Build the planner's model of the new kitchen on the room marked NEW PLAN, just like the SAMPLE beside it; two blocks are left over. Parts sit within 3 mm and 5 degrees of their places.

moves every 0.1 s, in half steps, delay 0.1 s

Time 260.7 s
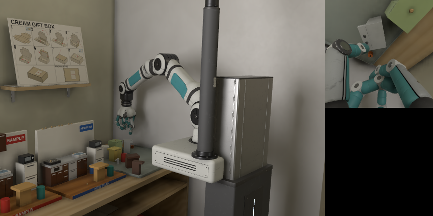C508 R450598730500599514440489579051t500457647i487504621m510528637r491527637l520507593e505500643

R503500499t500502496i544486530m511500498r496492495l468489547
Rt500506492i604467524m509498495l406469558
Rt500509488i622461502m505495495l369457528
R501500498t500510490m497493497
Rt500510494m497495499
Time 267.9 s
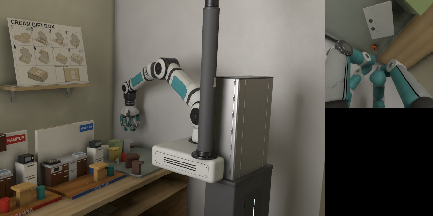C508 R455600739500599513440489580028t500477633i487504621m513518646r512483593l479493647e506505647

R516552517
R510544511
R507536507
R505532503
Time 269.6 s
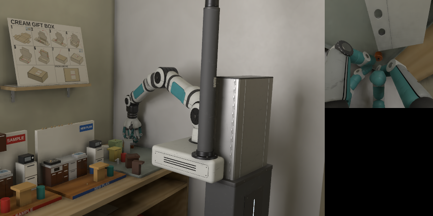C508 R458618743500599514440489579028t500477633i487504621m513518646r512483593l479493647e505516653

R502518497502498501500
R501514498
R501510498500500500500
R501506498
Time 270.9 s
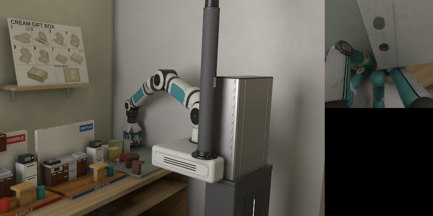C508 R458624743500599514440489579024t500478633i487504621m510514647r512483593l484495648e505519654

Rm496496500l505501500
hold
Rl505502499
Rm495496499l507504498
Rm494495498
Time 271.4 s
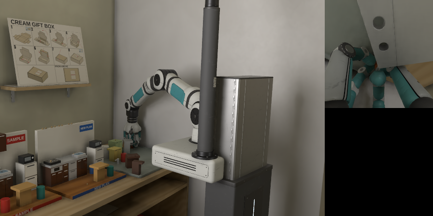C508 R458623743500599514440488579024t500477633i487504621m510513650r512483593l485494650e505519653

hold
R501498498
R501486498
R501470498
R500452496
R497442489500498500500
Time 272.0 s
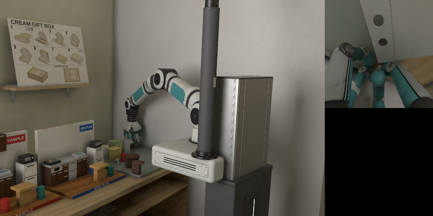C508 R458619743500599514440489579024t500477633i487504621m510513650r512483593l485494650e505515652

R495434478
R493430465500496500500
R489434442500496500500
R486444413500494500500
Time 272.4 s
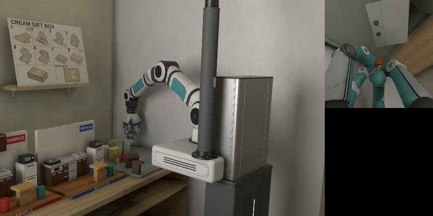C508 R457607738499599514438488578024t500477633i487504621m510513650r512483593l485494650e506507648

R481456390500494500500
R481464375498494499500
R482470369498492499500
R482474369498490499500
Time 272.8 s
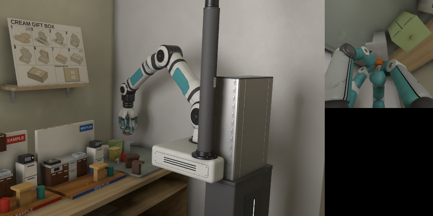C508 R452597716499599514435488575024t500477633i487504621m510513650r512483593l485494650e508489634

R482476369497490501500
R481476371497492501500
R481474371500492500500
R482476369500490500500
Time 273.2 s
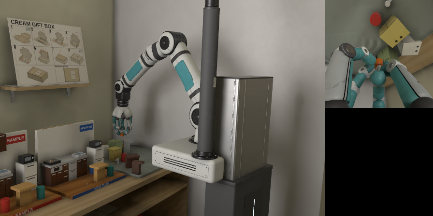C508 R448592688498599514430488571024t500477633i487504621m510513650r512483593l485494650e511476617

R482476369497490501500
R481476371497490501500
R478476373497490501500
R470480373498490499500
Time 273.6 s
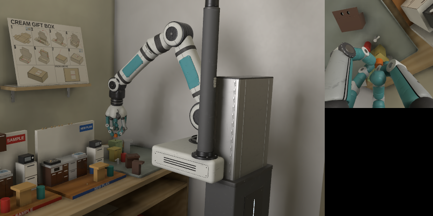C508 R443587656496599514424488564024t500477633i487504621m510513650r512483593l485494650e517467599

R459486376498490499500
R447492380497490501500
R433498388497490501500
R423502393497490501500
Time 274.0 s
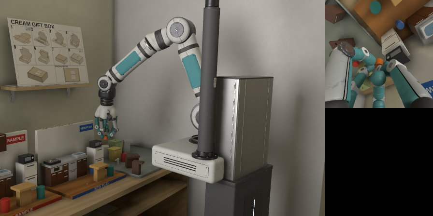C508 R432584629496599514420488559024t500477633i487504621m510513650r512483593l485494650e515467591

R415506398499492502500
R413508401499492502500
R414508404499492502500
R418508409499492502500
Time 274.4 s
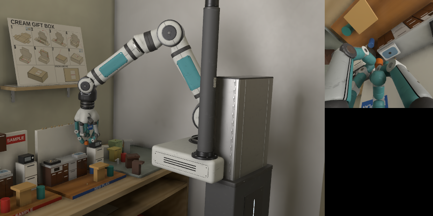C508 R414586607495599513416488553024t500477633i487504621m510513650r512483593l485494650e502472586

R429508418499494502500
R438508429499496502500
R449506442499496502500
R458506450499496502500
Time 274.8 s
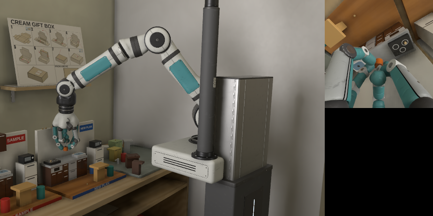C508 R399588591494599513414488550024t500477633i487504621m510513650r512483593l485494650e493478582

R466506460
R473508467499498502500
R483514478
R491518488
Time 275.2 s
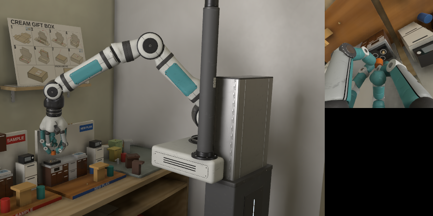C508 R391590582494599513413488548024t500477633i487504621m510513650r512483593l485494650e487483578

R499512494
R501504498
hold
hold
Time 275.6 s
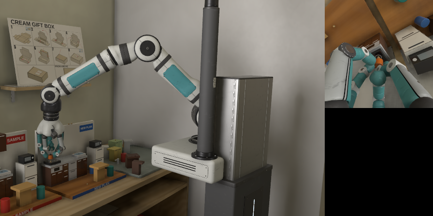C508 R389593580493599513413488548024t500477633i487504621m510513650r512483593l485494650e485485578

hold
hold
R503496502
hold
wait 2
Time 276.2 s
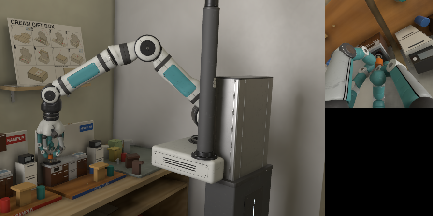C508 R389593580493599513413488548024t500477633i487504621m510513650r512483593l485494650e485485578

hold
R504502500503502499500
R504506500506502499500
R504506500504502500500
R504504500504502500500
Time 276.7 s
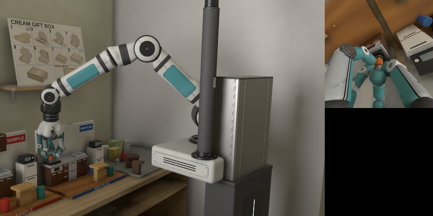C508 R390594581494599515414487549024t500477633i487504621m510513650r512483593l485494650e485486577

R504504500
R502508501
R502508501
R503508499
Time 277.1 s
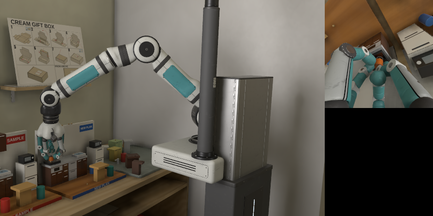C508 R390595581494598517414487549024t500477633i487504621m509513650r512483593l485494651e484486577

hold
R504502500
hold
hold
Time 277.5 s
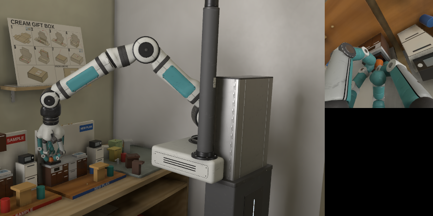C508 R390597581494598517414487549024t500477633i487504621m509513650r512483593l485494650e484486577

Rm503504500l495499500
hold
Rm503505500l495499500
Rm503505500l495498500
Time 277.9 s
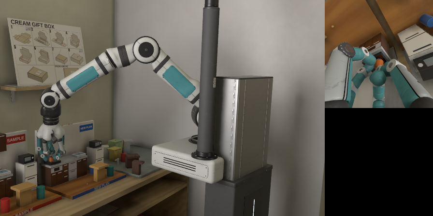C508 R390597581494598516414487549026t500477633i487504621m512516650r512483593l481493650e484486577

Rm503504500l495498500
Rm503504500l495499500
Rm503504500l495499500
Rm502503499l496499499
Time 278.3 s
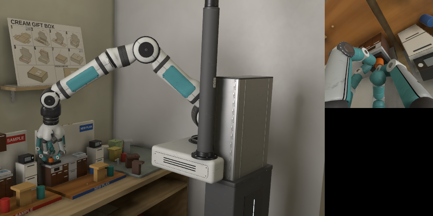C508 R390597581494598516414487549030t500477633i487504621m515520650r512483593l477492650e484486577

Rm501501499
Rm500500498l500500499
Rm499499498l502501498
Rm499498498
R503496499l502501498
R504482500
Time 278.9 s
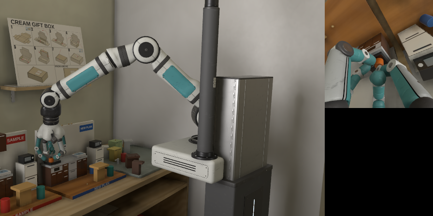C508 R390597581494598516414487549030t500477633i487504621m515521647r512483593l476492648e484486577

R510468504
R520466513500502500500
R531470522500504500500
R547480534499508502500
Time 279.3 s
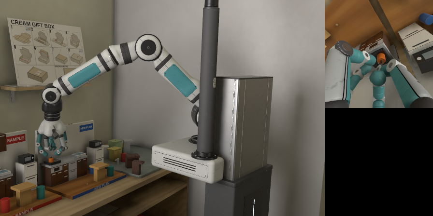C508 R392591582494598517414487550030t500477633i487504621m515520647r512483593l477492647e488482578

R561486545497510501500
R576490556498512499500
R588494567498514499500
R600496574498518499500
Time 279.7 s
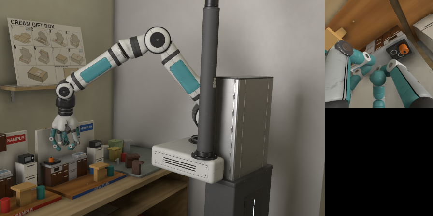C508 R406589593495599516419487557030t500477633i487504621m515520647r512483593l477492647e499474583

R604494579500522500500
R605496582500524500500
R603500585498524499500
R591504589498522499500
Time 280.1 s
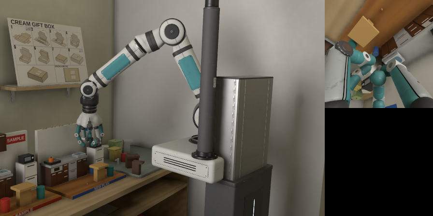C508 R426588608497599515428487568030t500477633i487504621m515520647r512483593l477492647e511468586

R577510592498522499500
R561520599500522500500
R545528606501522498500
R529536610501522498500
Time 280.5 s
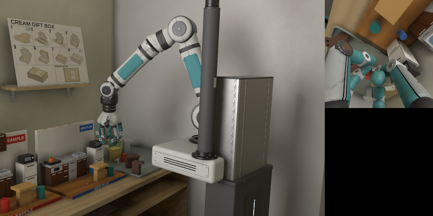C508 R443591628499599514440488579030t500477633i487504621m515520647r512483593l477492647e518465592

R514540610500520500500
R508540601500516500500
R505538588501512498500
R501536571503510499500
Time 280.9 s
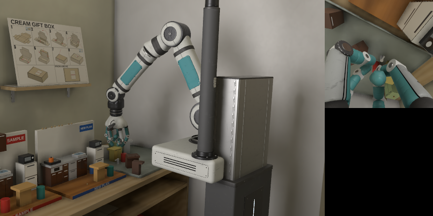C508 R447601653502599513453490588030t500477633i487504621m515520647r512483593l477492647e510472606

R500534557502508501500
R497534538502506501500
R495534523502504501500
R498534511
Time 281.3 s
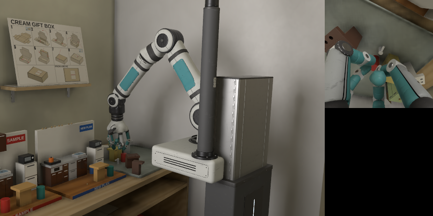C508 R447609664503599513458489590030t500477633i487504621m515520647r512483593l477492647e504477612

R501528503
R503514499500500500500
R503504499
hold
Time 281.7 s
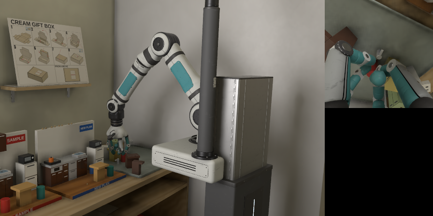C508 R446614665503599513459489590030t500477633i487504621m515520647r512483593l477492647e502479614

hold
R502510501501502503500
R502522501501504503500
R503526499
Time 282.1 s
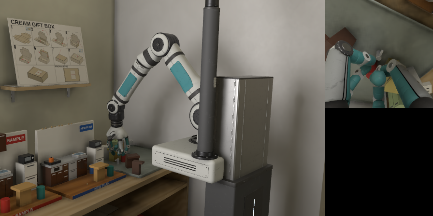C508 R446617665503599513460489591030t500477633i487504621m515520647r512483593l477492647e501480615

R503522499500502500500
R503518499
R502514501
R503510499
